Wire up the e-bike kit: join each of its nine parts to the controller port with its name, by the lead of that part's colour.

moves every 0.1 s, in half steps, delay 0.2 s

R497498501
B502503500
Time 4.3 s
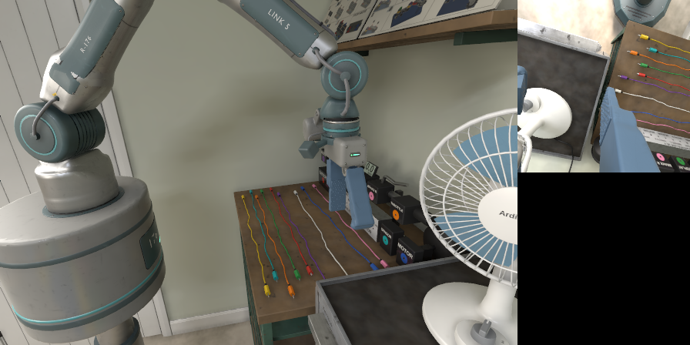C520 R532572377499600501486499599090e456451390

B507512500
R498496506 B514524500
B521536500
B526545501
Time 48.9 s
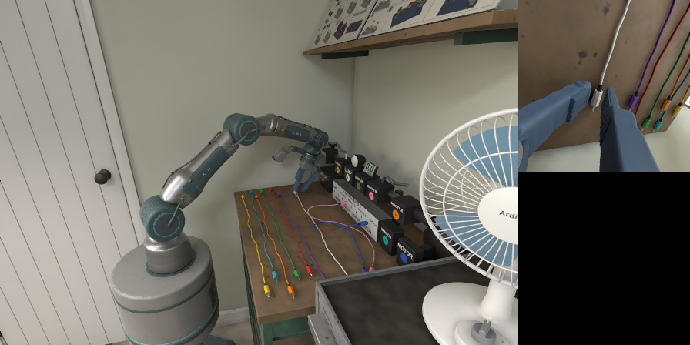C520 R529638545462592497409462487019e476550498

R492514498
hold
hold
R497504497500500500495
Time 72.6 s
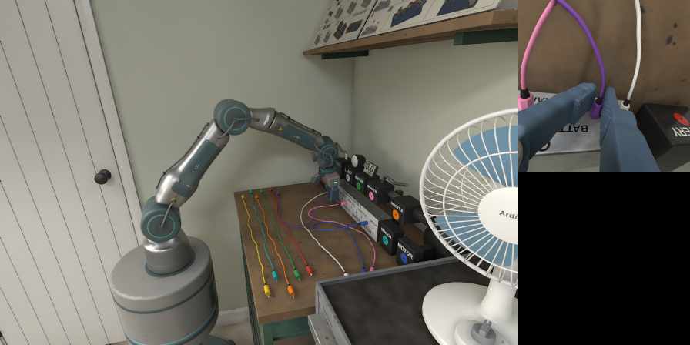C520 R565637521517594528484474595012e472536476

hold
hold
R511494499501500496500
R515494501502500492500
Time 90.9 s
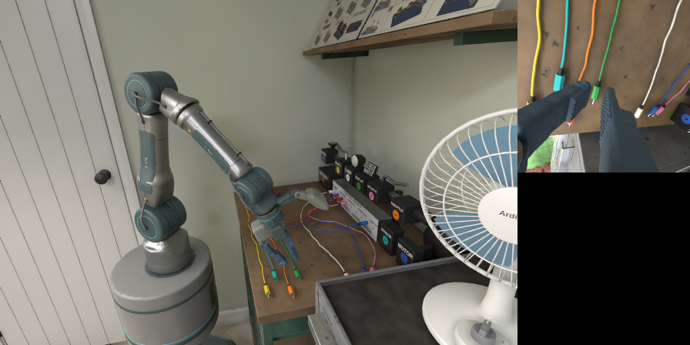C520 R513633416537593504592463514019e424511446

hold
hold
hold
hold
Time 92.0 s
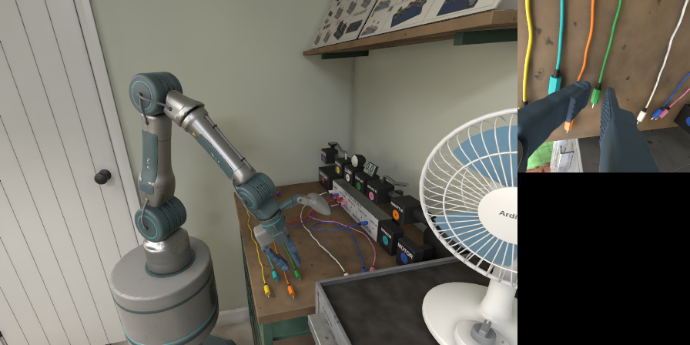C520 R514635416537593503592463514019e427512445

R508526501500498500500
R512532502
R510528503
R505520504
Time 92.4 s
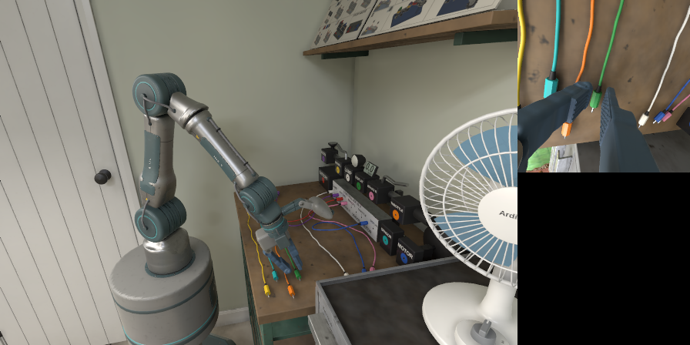C520 R515639416537593504592463515016e430512443

R501514503
R502508501
R502508501500500500493
hold
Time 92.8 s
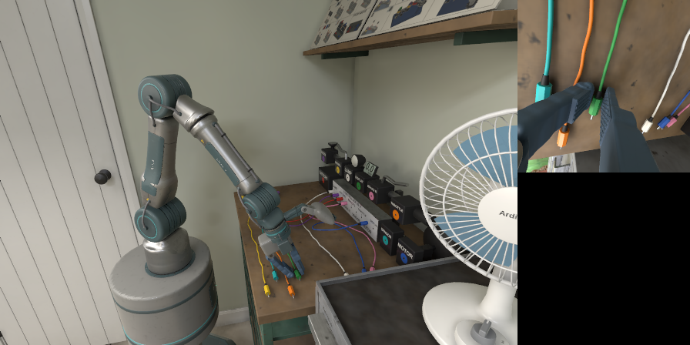C520 R516643416536593504592463515015e434513442

R504506501
hold
hold
hold
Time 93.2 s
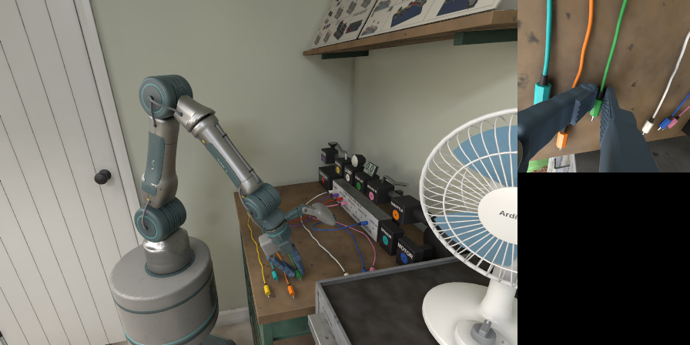C520 R517643416536593504592464515011e435514441

R499486502
R501466503501498498500
R504430506499490497500
R509402511498480499500
R521384519500466500500
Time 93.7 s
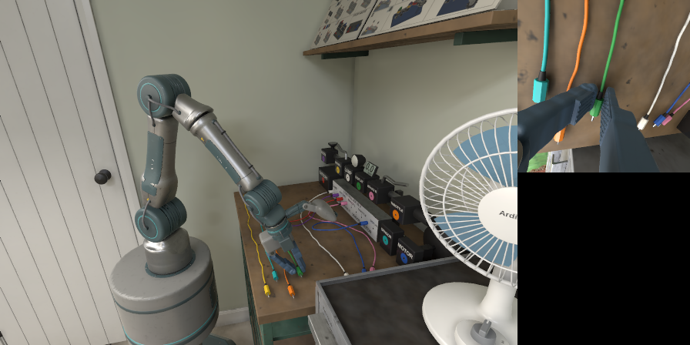C520 R517639416537593504592463516011e433513442

R531384527500456500500
R545404538500446500500
R554432549499438497500
R560462555501432498500
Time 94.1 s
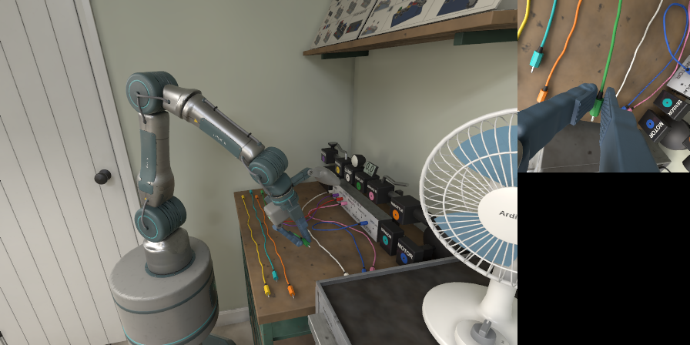C520 R523616421535593513584463540011e424511446

R559482557501432498500
R561496558501432498500
R561502558501434496500
R559504557501434496500
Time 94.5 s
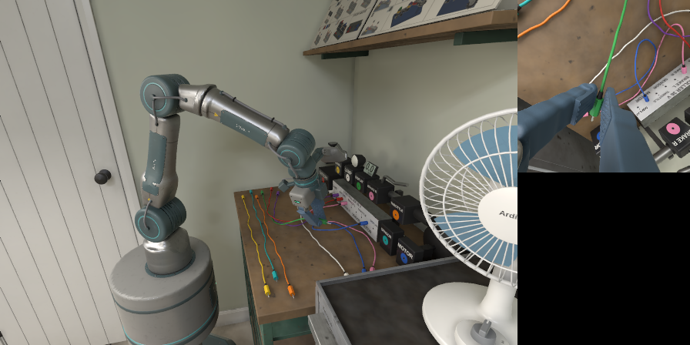C520 R536609432526593527556463574011e434513444

R559504557503434499500
R563512558503434499500
R568528556501436498500
R569556546501452496500
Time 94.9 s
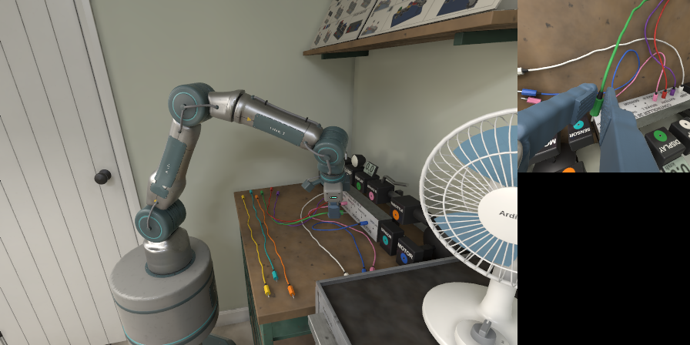C520 R549610443511592537514462591011e451520442

R567580534503470499500
R555586520503486499500
R542578512501496498500
R527556507
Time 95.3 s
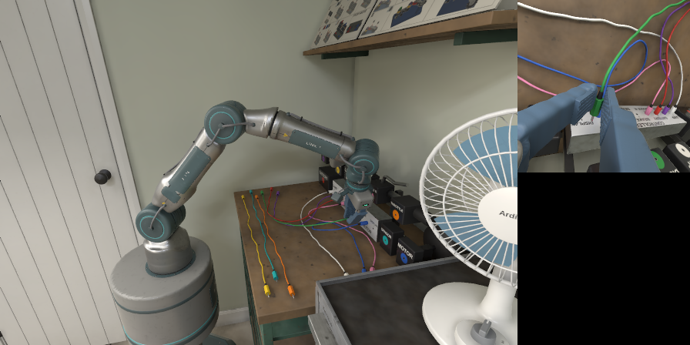C520 R563624452499592539484461591011e472533442

R519534506
R510514503
hold
R498498499
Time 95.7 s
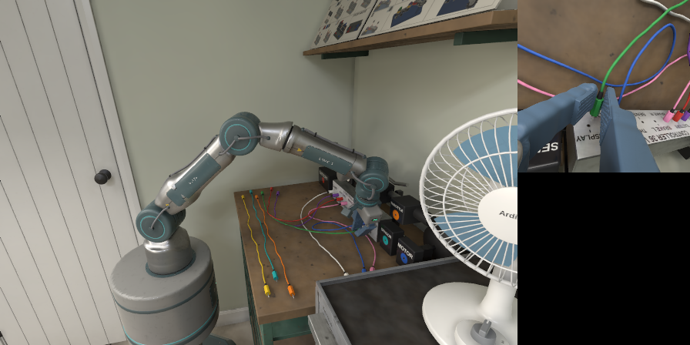C520 R570635453499592540483461590011e481542442

hold
hold
hold
R501496503500498500500
R504496501499496502500
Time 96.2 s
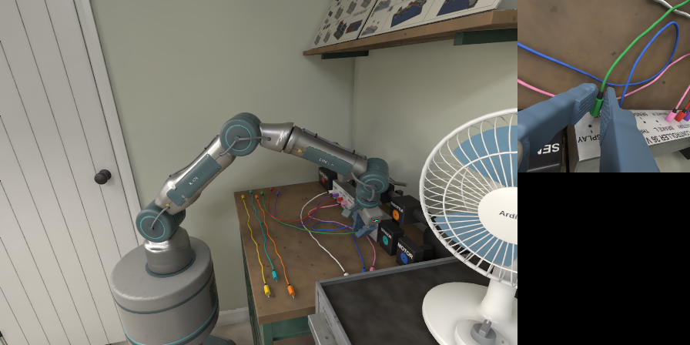C520 R570635453500592540483461591011e482542442

R506496502
R506498502
R507496504
R507496504500500500495
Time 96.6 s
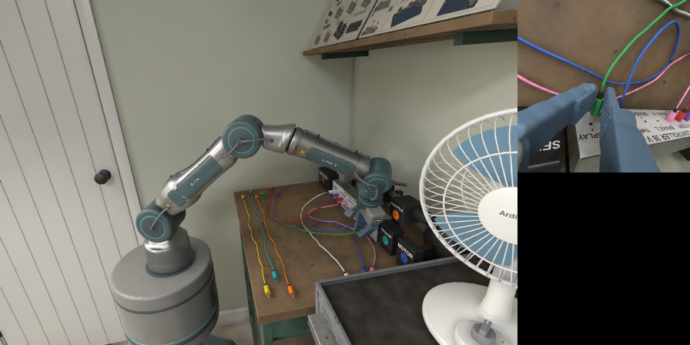C520 R571635453498592539482461590011e483544442

R510496503
R510496503
R510496503
R511494504
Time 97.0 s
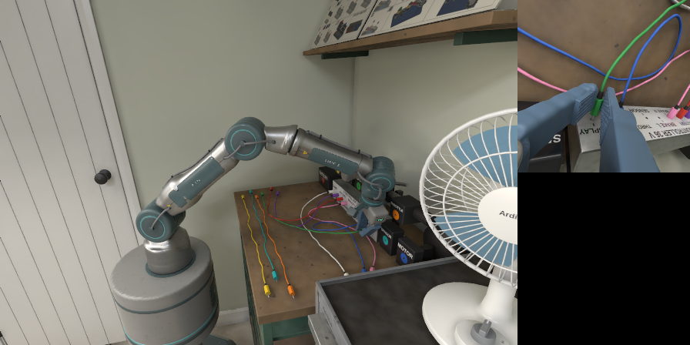C520 R573635453498592539482461590010e485546442

R513494504
R515496505
R517496506
R519496506
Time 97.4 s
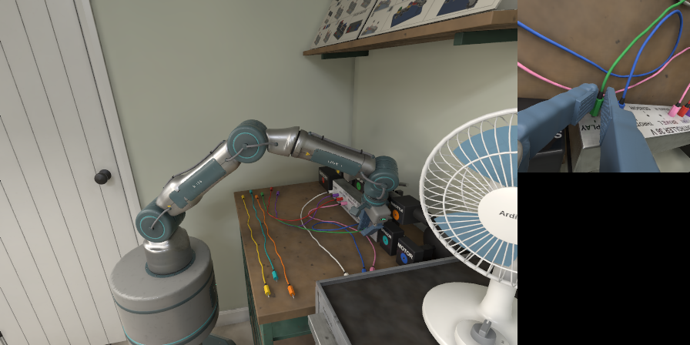C520 R574635454497592539483461590010e486548442

R519496506
hold
hold
hold
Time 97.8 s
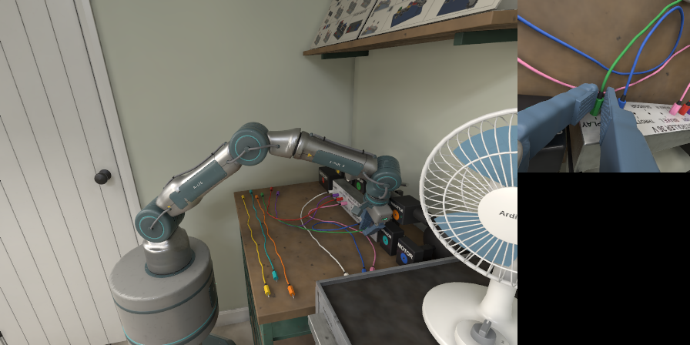C520 R576635454496592539483461590010e488550442

R506496502501500498500
R499496502500500500510
R499496502500500500506
hold
hold
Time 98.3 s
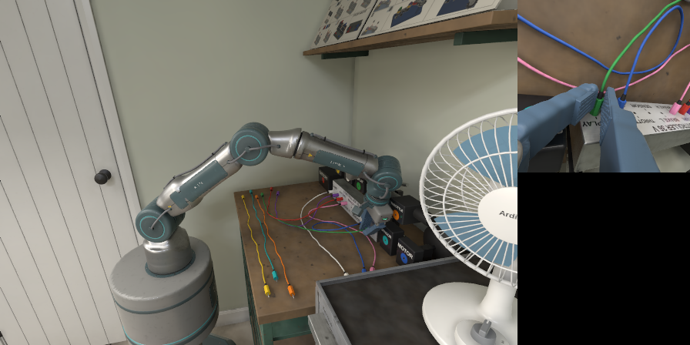C520 R576635454496592539483461590010e488550442

hold
R495496503
R495492503
R497480497
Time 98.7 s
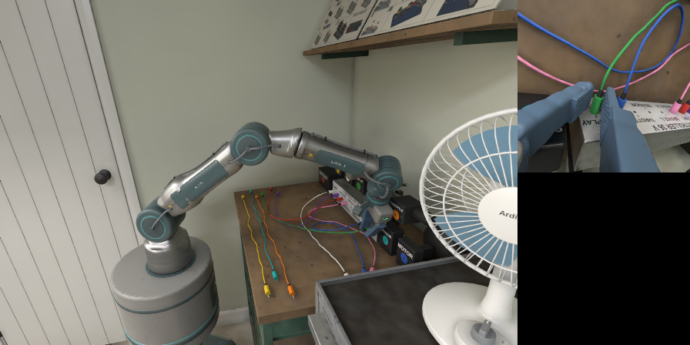C520 R576635454496592540483460590016e488550442

R495464490500502500500
R476446490500516500500
R453438495500532500500
R427448493498548499500
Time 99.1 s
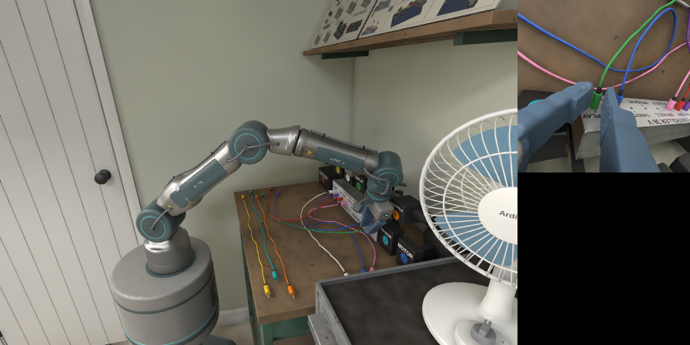C520 R576630453497592540484460590016e487548442

R407470482498560499503
R396488458500564500500
R395494434499564502500
R398500419499562502500
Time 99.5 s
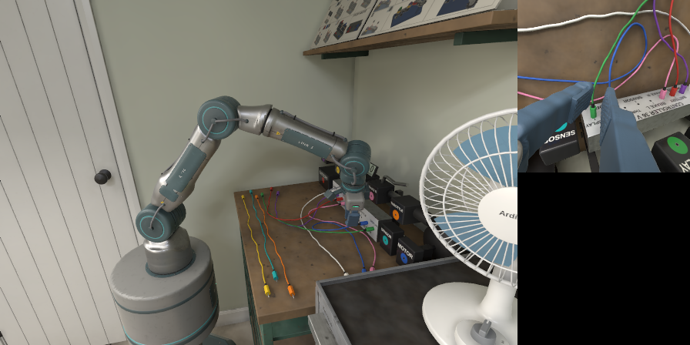C520 R560621450512592537519461590019e468530443

R401502415499558502500
R402504413499558502500
R400502413499558504500
R401502411497558503500
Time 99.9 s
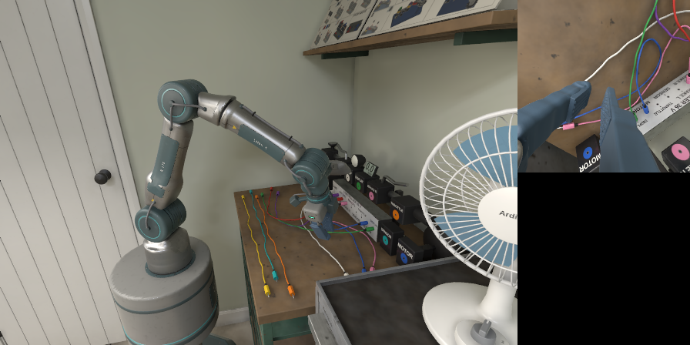C520 R539622433526592529556461573019e445517442

R401504411497558503500
R403510412499558502500
R410518414499556502500
R436536431497546503500
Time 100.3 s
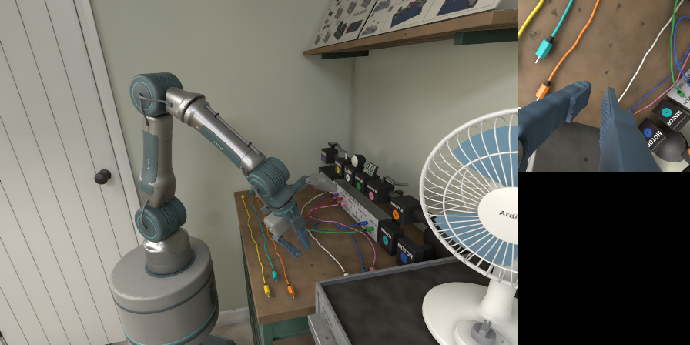C520 R518623414535592516582462542019e428512443

R465552453497532503500
R491552476
R504538493499504502500
R506518502
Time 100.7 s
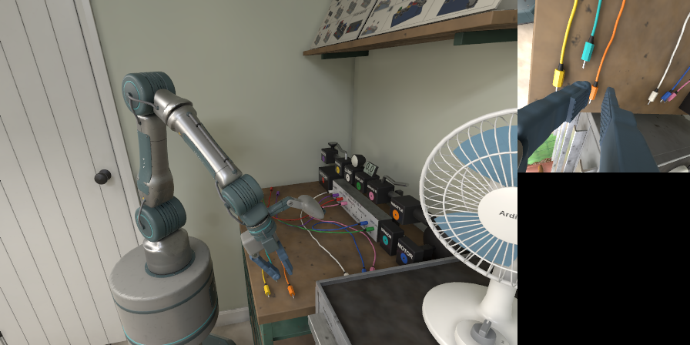C520 R507632401537593505591462516019e423511443

R501504503
hold
hold
R504510501
R508524502498502499500
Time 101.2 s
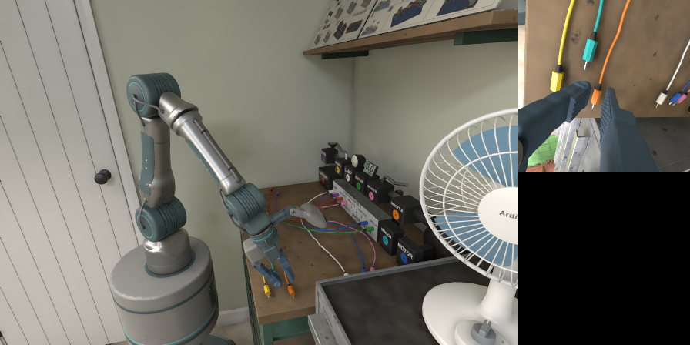C520 R508635401537593505592463516019e427512440

R512532502
R510528503500502500495
R506520502
R502512501
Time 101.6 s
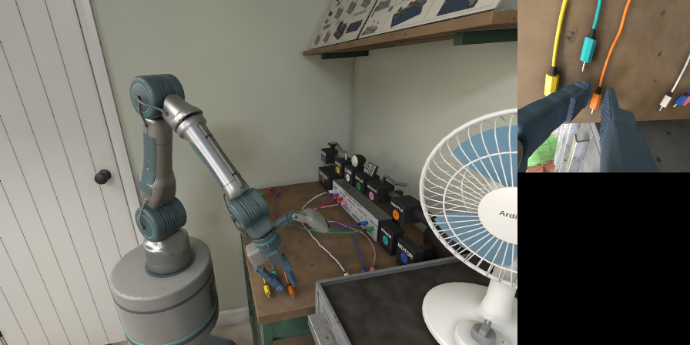C520 R509639401537593504592463515019e430513438

R499506502
hold
R501504503501500498495
hold
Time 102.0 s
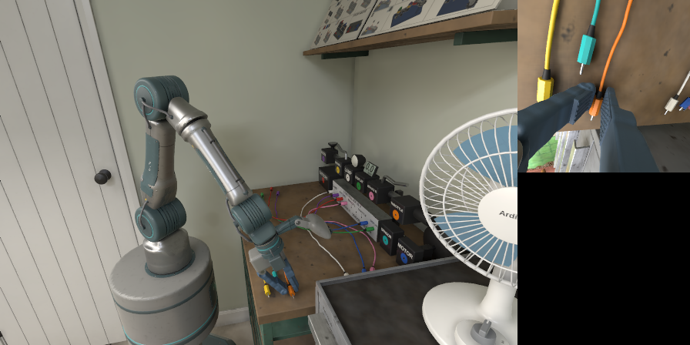C520 R510643401536593504592463515013e433514436

hold
hold
hold
hold
R499484502
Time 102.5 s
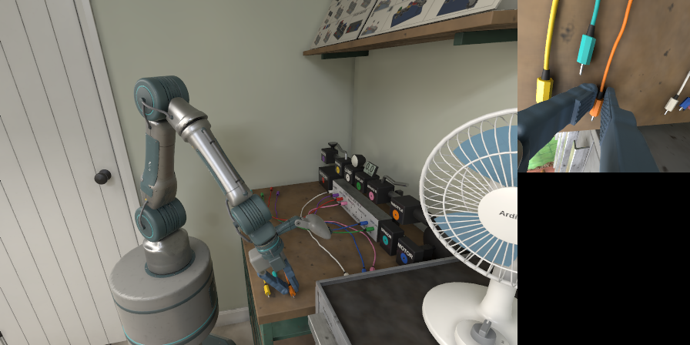C520 R510643401537593504592463515011e433514436

R501462504498498499500
R506426513497490501500
R511400525497478503500
R522386537496466505500
R532386550494456504500
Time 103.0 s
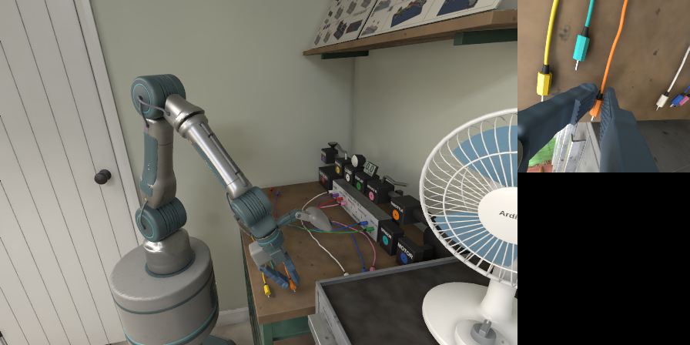C520 R511638401537593504592463516011e429513439

R545408574492446506500
R556434594492438506500
R564466607490434505500
R569486613491432503500
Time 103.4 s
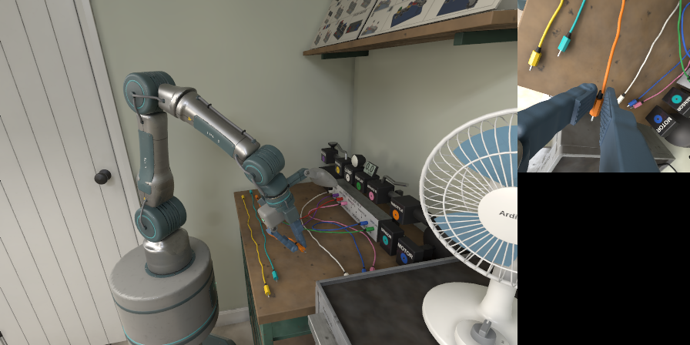C520 R518614412531595510583468546011e423511446

R569498617489432501500
R569502617489432501500
R567504616490432499500
R570506615490432497500
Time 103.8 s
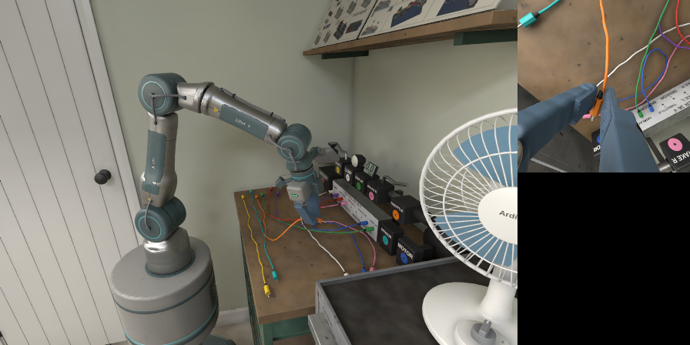C520 R533610434521597515552476582011e433513447

R570516613491434495500
R575530606493438496500
R574560583496452494500
R569584558497470495500
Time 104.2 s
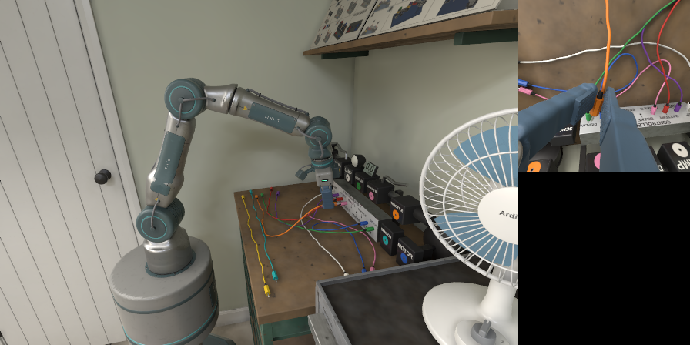C520 R547611458515598515507484598011e448518452

R555592532501486498500
R544584514
R530564504
R520542502501500498500
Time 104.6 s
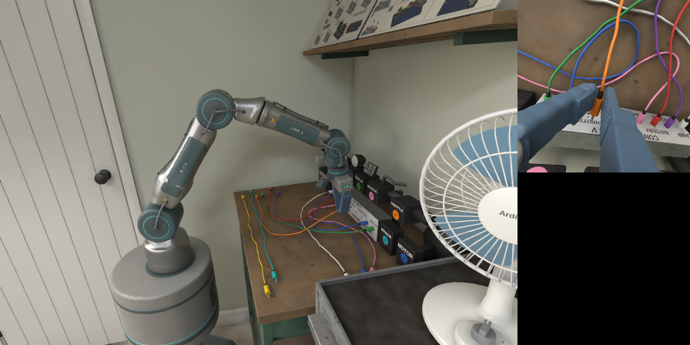C520 R560624471513598515483487598011e465527457

R510518503
R501504503501500498500
hold
hold
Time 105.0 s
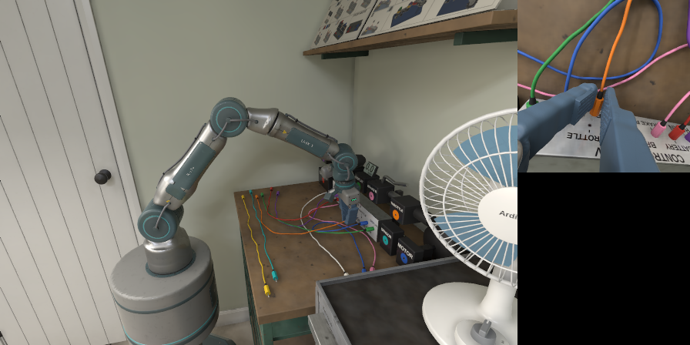C520 R567637472513598516482487597011e472533457

hold
hold
R503498499500498500500
R505498497499496502500
R506498500
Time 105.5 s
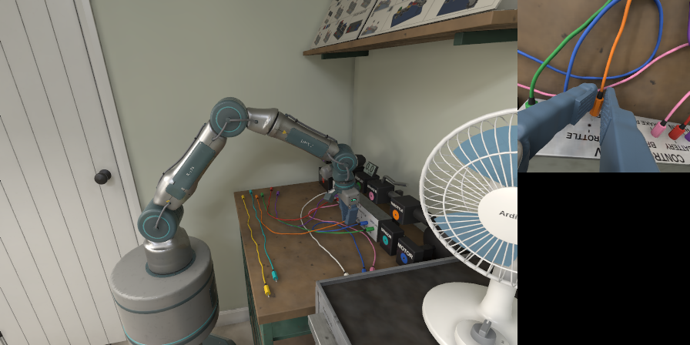C520 R567637472513598516482486597011e472532457

R506498502
R508498502
R508496501
R508496501
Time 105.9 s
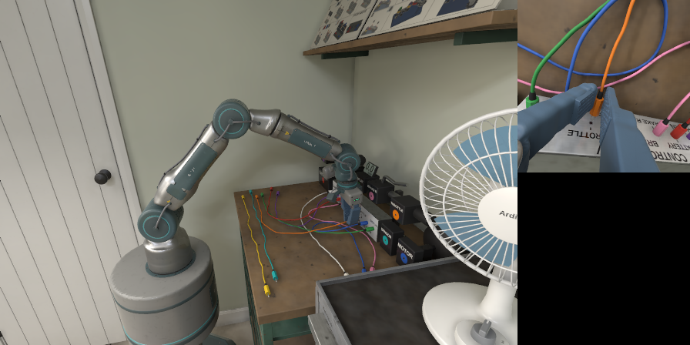C520 R568637472512598516481486597011e474534457

R506494502
R506492502
R504490501
R506490502
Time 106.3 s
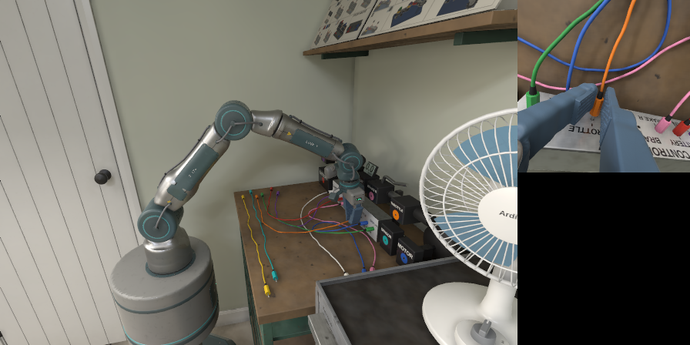C520 R570637472512598516480486597011e475535457

R510492501
hold
hold
hold
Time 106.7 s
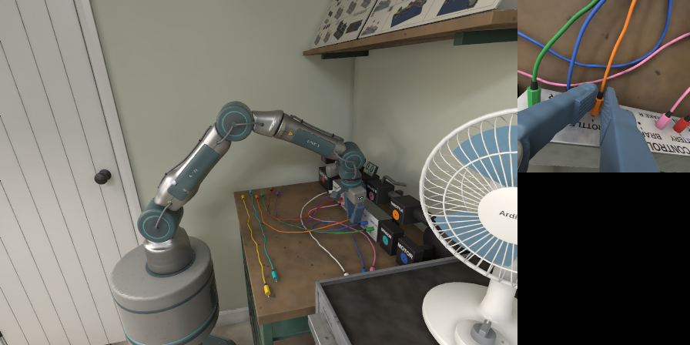C520 R572636472511598516480486597011e476536458

R498498499500500500500
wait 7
R498498499500500500506
hold
hold
hold
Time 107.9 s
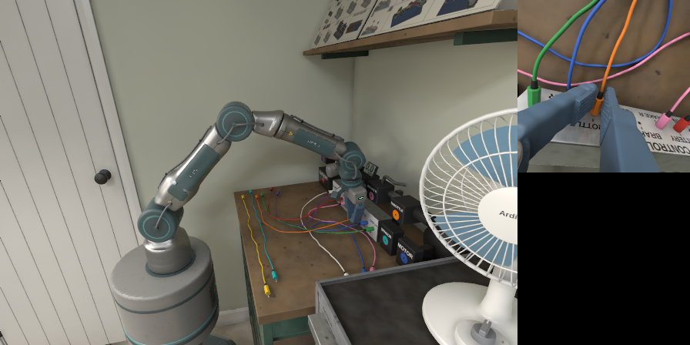C520 R572636472511598516480486597011e476536457

R497498501501502498500
R501506504502506486500
R503512505504508480500
R499506502503506484500
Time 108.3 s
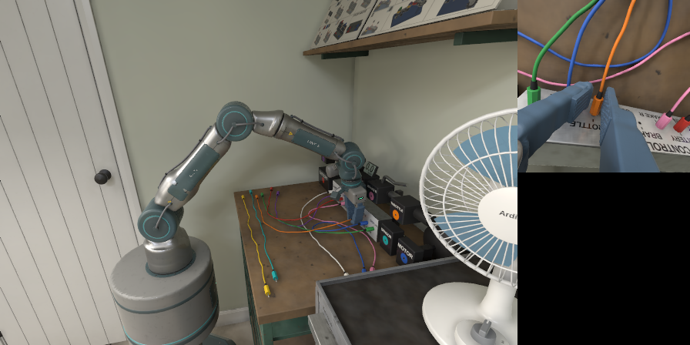C520 R572636472513598516481486597017e476536457

R500502500501502492500
hold
R498498499
R498496499500500500483
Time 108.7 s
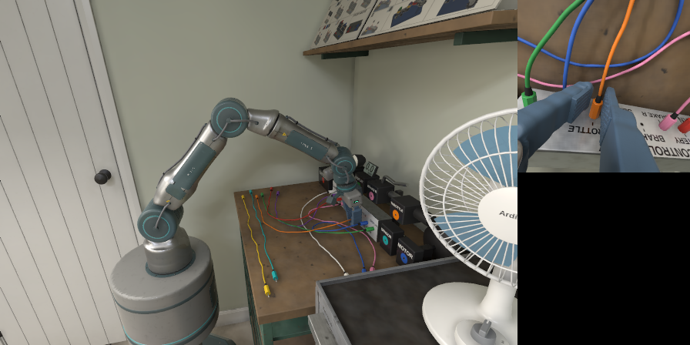C520 R572638473523596517483486598017e473533457

hold
hold
hold
hold
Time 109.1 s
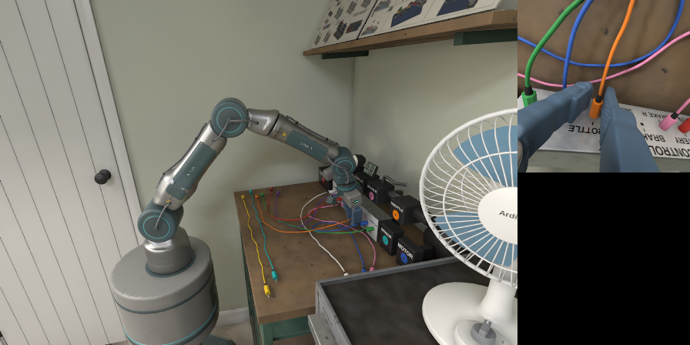C520 R572638473523596517483486598017e472533457

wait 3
R502496501
R506496500
R512496502500500500500
R514494502499500502500
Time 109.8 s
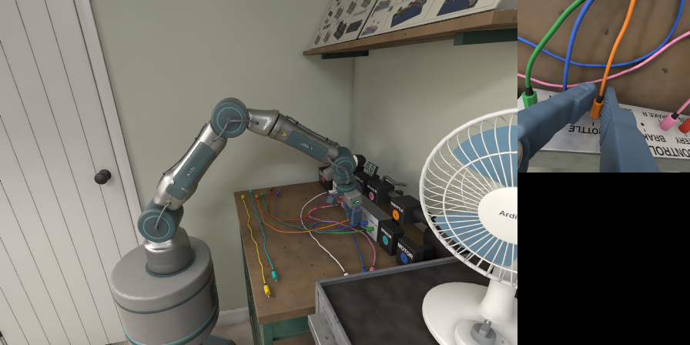C520 R572638473522596517483486598012e473533457

R516494503499500502500
R510494501499500504500
R508494501499500504500
hold
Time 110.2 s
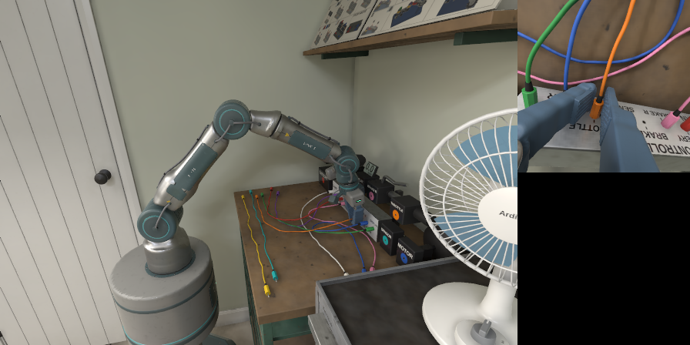C520 R573638473520597517484486598012e475535458

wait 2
R504496499
R500498500500500500510
R500498500500500500504
hold
